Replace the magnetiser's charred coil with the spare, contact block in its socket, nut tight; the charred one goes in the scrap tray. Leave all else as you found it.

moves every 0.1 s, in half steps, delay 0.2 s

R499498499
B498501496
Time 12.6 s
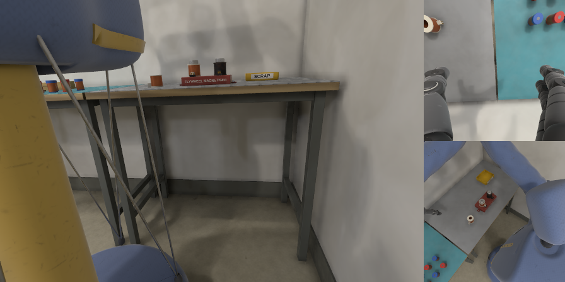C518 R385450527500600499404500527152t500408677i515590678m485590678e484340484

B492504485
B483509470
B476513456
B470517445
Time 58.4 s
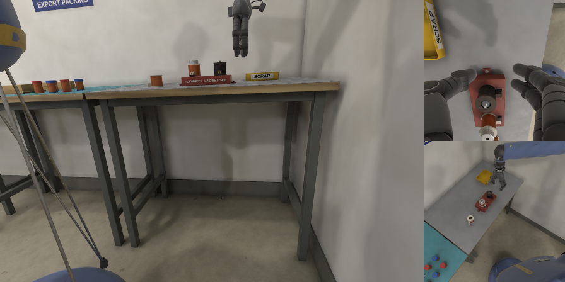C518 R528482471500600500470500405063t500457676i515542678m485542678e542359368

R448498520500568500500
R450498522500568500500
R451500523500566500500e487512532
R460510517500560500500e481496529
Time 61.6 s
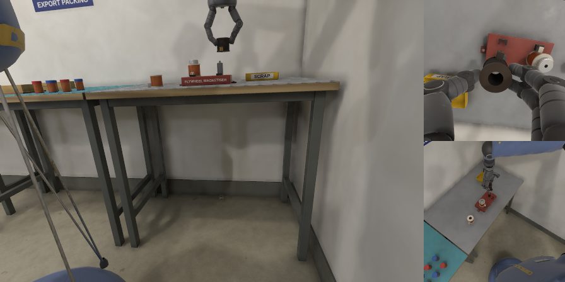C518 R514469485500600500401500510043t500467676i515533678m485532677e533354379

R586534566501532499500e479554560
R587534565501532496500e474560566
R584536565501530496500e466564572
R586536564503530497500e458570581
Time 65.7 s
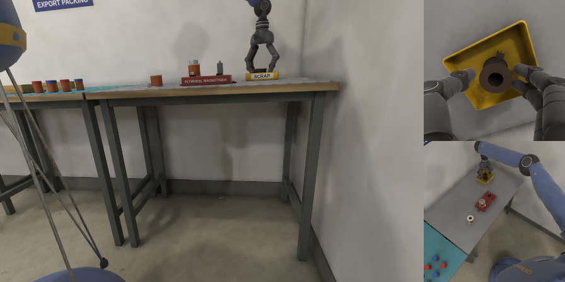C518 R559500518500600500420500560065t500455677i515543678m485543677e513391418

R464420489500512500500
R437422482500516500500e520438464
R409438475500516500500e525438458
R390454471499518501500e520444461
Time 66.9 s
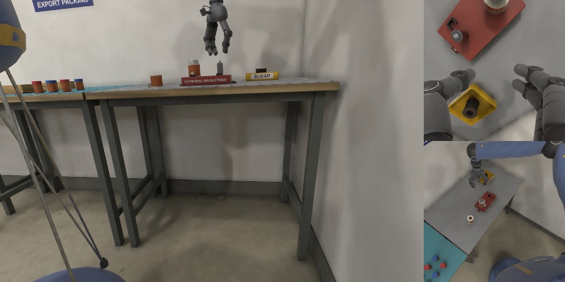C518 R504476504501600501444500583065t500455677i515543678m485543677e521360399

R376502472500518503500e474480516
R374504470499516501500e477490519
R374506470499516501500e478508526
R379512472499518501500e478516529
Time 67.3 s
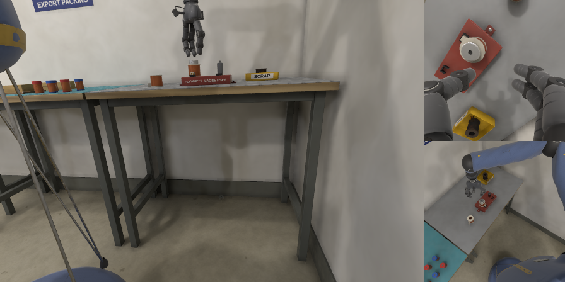C518 R478477498501600501456500590065t500455677i515543678m485543677e518357400

R382518472500518503500e477522533
R386524473500516503500e473526538
R396532477499516501500
R422540482499512501500
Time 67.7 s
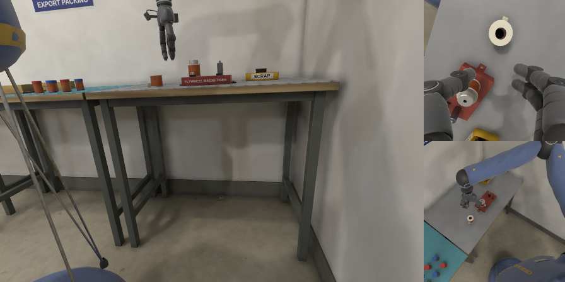C518 R449481491501600501469500595065t500455677i515543678m485543677e511359409

R454542490499508501500
R480532495500506503500
R491514497
hold
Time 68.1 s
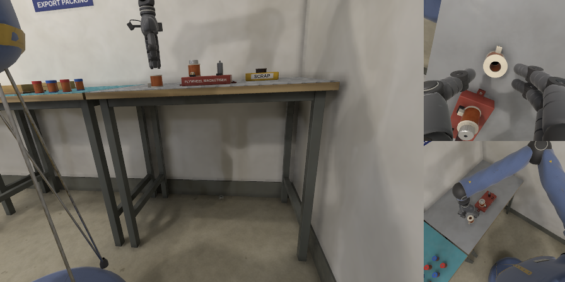C518 R438489488500600500476500597065t500455677i515543678m485543677e508365414

hold
hold
hold
hold
R501498501
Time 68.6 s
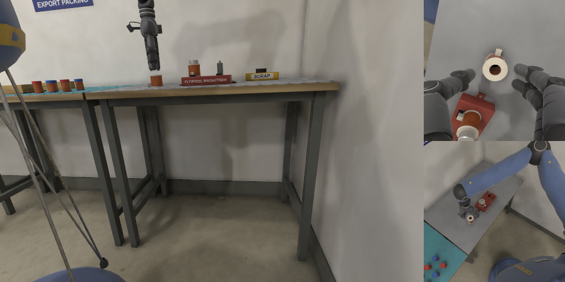C518 R437489488499600500477500597065t500455677i515543678m485543677e509367414

hold
hold
hold
R497514500
R499532499
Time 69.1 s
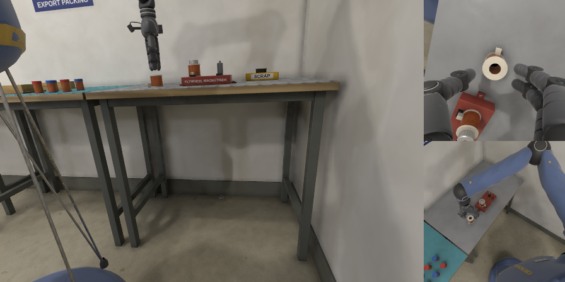C518 R438489488499600500477500597065t500455677i515543678m485543677e509367414

R499538499e495520512
R497534500e496520510
R497526500501500499500
R499522499
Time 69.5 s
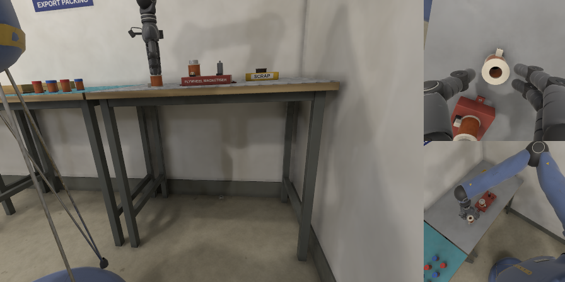C518 R438495488499600500477500597065t500455677i515543678m485543677e509370415

R496510499
R496502499
R497498500
hold
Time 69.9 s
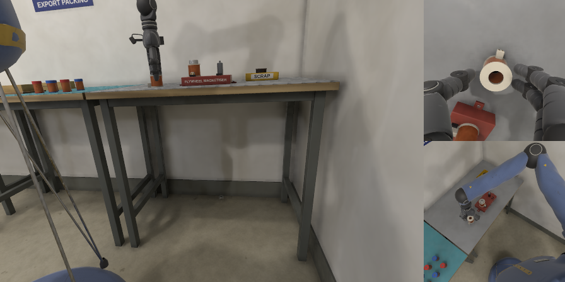C518 R438500488500600500477500597065t500455677i515543678m485543677e509373416

Rt500504500i500496500m500496501
Rt500512500i500488500m500489501
Rt500512500m500488500
Rt500501500i500499500m500499500
Rt500504499i500497499m500497499
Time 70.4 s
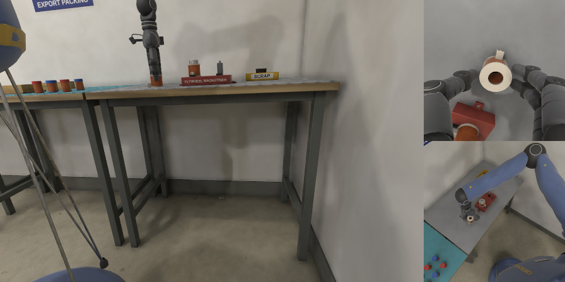C518 R438500488500600500477500597051t500463677i515536678m485537678e509373416

Rt500513496i500490497m500491497
Rt500522493i500482496m500483496
Rt500521493
R497494500i500483496m500485496
R497482500499496499500
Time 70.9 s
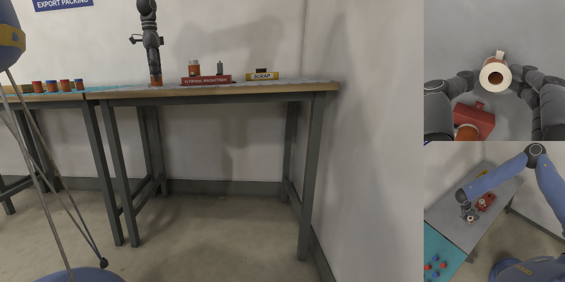C518 R438500488500600500477500597044t500467676i515533677m485532677e509373416

R499466499499492499500t500521494
R503442500500482500500
R513422498500470500500e503444476
R535410495500458500500e509428461
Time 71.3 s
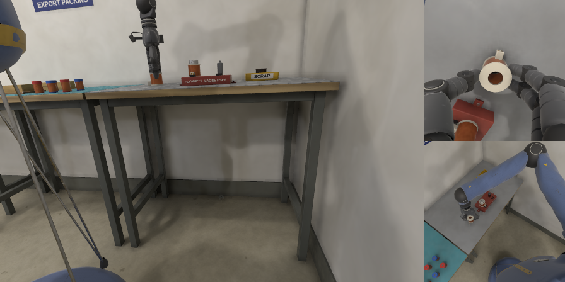C518 R438497488500600500474500597043t500467676i515533678m485532677e508371416

R556412492500452500500e518430451
R577426490500450500500e528442444
R594444490499450499500e533454441
R604464488499450499500e536468444
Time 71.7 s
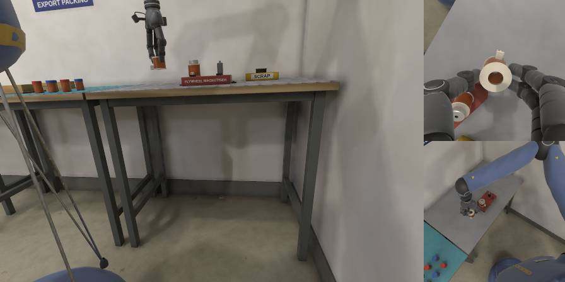C518 R446480487500600500447500585043t500467676i515533678m485532677e511356408

R607476488499450499500e534472446
R608488486499450499500e532480451
R608494486499450499500e530484454
R608496486499450499500e527488457
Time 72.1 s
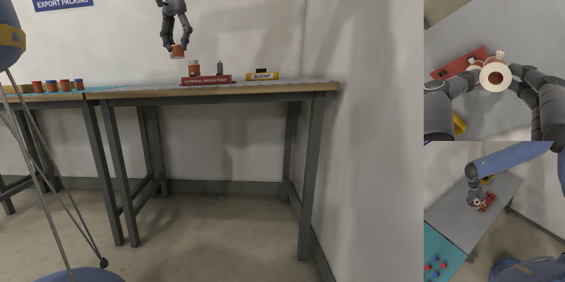C518 R468472485500600500419500558043t500467676i515533678m485532677e518348395

R604498488501450499500e523488461
R596502488501454499500e520494470
R585504489500460497500e515498478
R561510491499470499500e510504490
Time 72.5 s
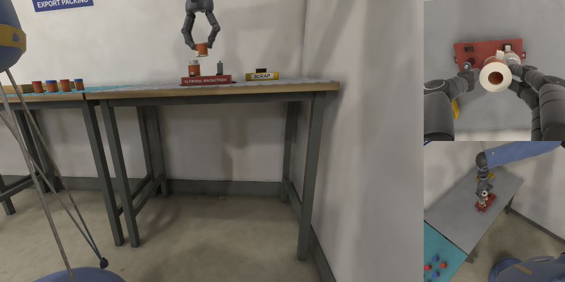C518 R492473482500600500403500524043t500467676i515533678m485532677e525344384

R537512496499478499500e506506497
R517504499501488499500e504506501
Re501504501
hold
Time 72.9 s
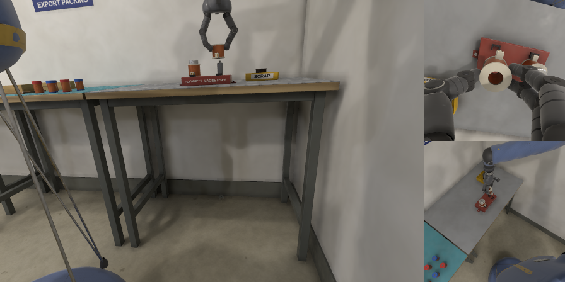C518 R507476480499600499400499499043t500467676i515533678m485532677e527344381

hold
hold
R497496500
hold
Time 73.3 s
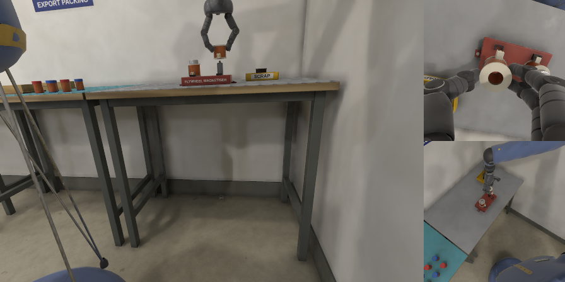C518 R508476480500600500400500498043t500467676i515533678m485532677e527344380

R494494500
R494494500
hold
hold
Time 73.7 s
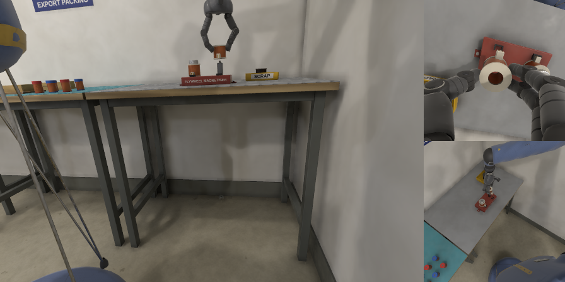C518 R508476480500600500400500498043t500467676i515533678m485532677e527344380

R497508500
R497520500500498500500
R497522500
R497518500
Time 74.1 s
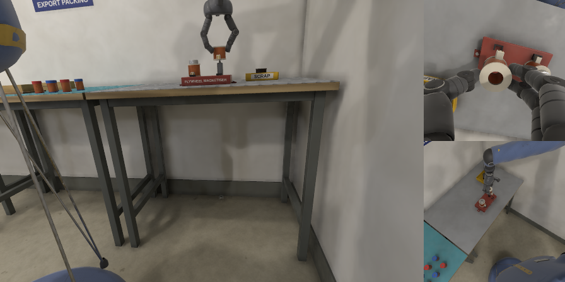C518 R508479480500600500400500497043t500467676i515533678m485532677e528346381

R497528500
R497536500
R497536500e503526517
R497530500e500520514
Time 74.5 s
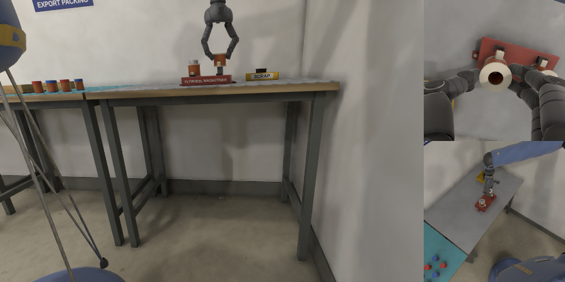C518 R508485480500600500400500497043t500467676i515533678m485532677e529349382

R499520499
R499512499
R497504500
hold
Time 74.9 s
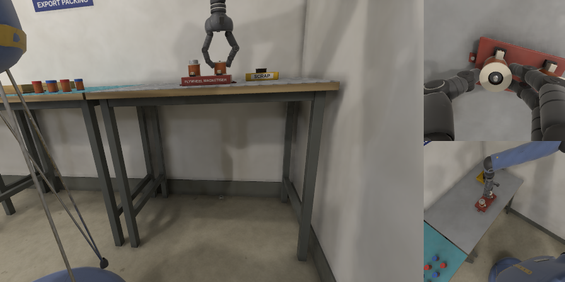C518 R508492480500600500400500497043t500467676i515533678m485532677e530353384

hold
R497502500t500511497i500491498m500493498
Rt500501500i500499500m500499500
R496500499t500499500i500501500m500501500
Rt500498500i500503500m500503500
Rt500497500i500504500m500504500
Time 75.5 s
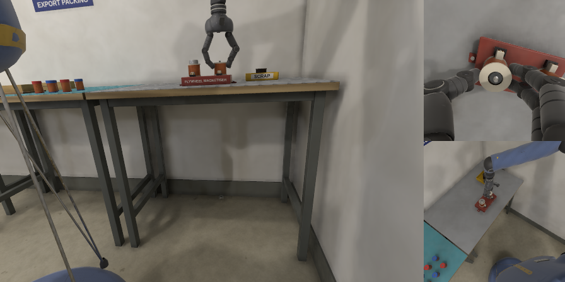C518 R508492480500600500400500497045t500466676i515534678m485533677e530354384

Rt500492500i500508500m500508500
Rt500483500i500515501m500516501
Rt500478500i500522500m500522500
Rt500482500m500518500
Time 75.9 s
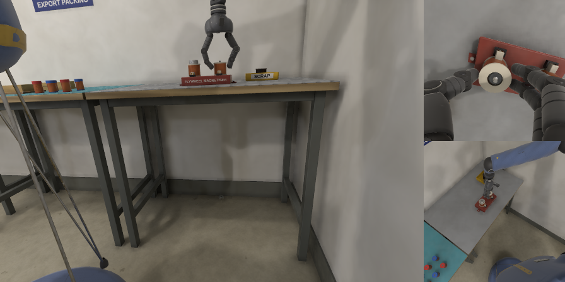C518 R508492480500600500400500497058t500459677i515540678m485539677e530354385

Rm500511500
Ri500504500
hold
hold
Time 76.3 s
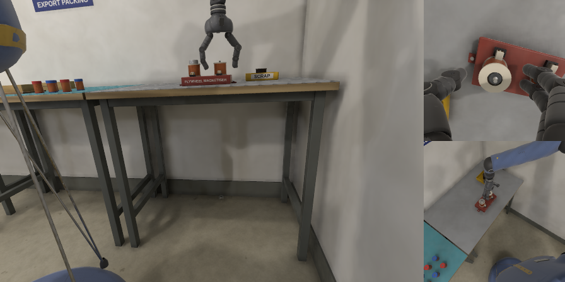C518 R508492480500600500400500497099t500438677i515560678m485560678e530354384

hold
R497486500499498499500
R497464500499494499500
R501452482500484500500
R504460446500470500500
R508478415500460500500e522464436
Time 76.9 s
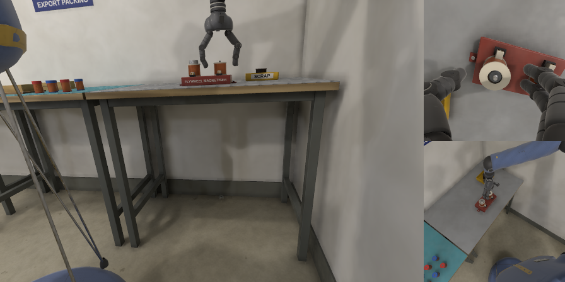C518 R508488480500600500400500493100t500438677i515560678m485560678e529349382

R510494395500454500500e527468424
R509506385500450500500e531476417
R509512382497450500500
R509510382497450500500
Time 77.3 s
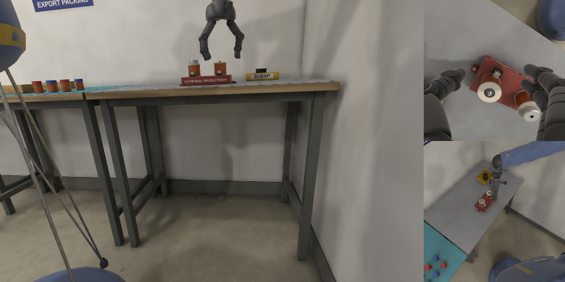C518 R510484460500600501407501462100t500438677i515560678m485560678e535341365

R510510384499450501500
R510512381497452500500e525492411
R510514381499452499500e520488412
R507514384499452499500
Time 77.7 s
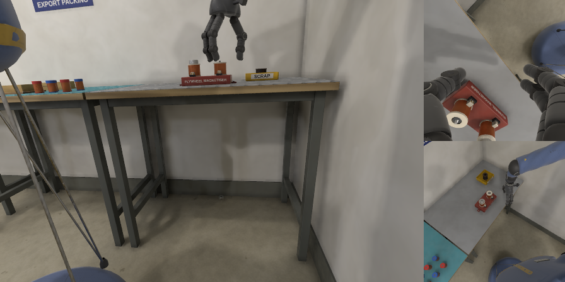C518 R512487437500600501425500434100t500438677i515560678m485560678e540339349

R510512384497452500500
R510512386497452500500
R509512396497456500500e515508410
R506510415497464500500e516516422
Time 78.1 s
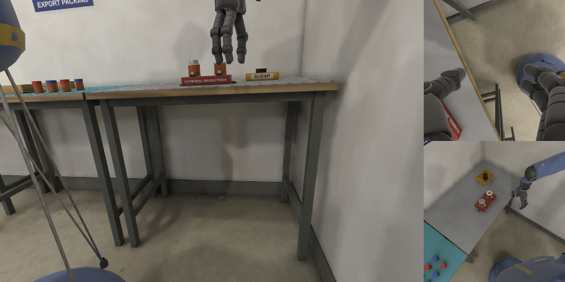C518 R515490411500600501455501411100t500438677i515560678m485560678e544338328

R503506438499474499500e522536430
R502502463499484499500e521538448
R498500485
R497498497
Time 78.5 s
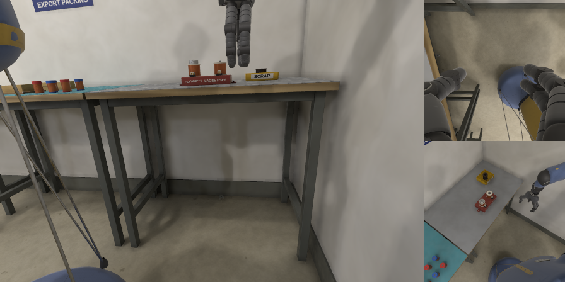C518 R517493392500600501481501402100t500438677i515560678m485560678e548342309

hold
hold
hold
hold
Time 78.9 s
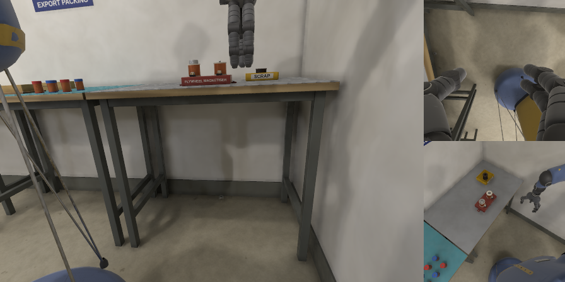C518 R517493390500600500484500401100t500438677i515560678m485560678e549344307

R499496499
hold
hold
hold
